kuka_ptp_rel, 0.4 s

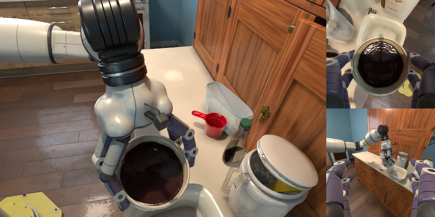R joints 41 27 -8 116 -81 73 -120, 655 -117 337, 18 98 -11, 98 -17 11, 202, tips 29 -117 235, 29 116 235, -29 116 235, -29 -116 235. L joints 80 36 -53 90 -107 103 -71, 845 297 180, 30 -15 -94, -45 -89 0, 152, tips 30 89 234, 29 -89 235, -29 -87 235, -29 85 235. Torso joints 556. Camera 993 70 631, -34 65 -67, 88 47 1

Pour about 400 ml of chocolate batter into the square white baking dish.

L: PTP_REL {A1 0.03, A2 0.04, A3 0.03, A4 0.13, A5 0.06, A6 0.08, A7 0.09}
L: GRIP(137.6)
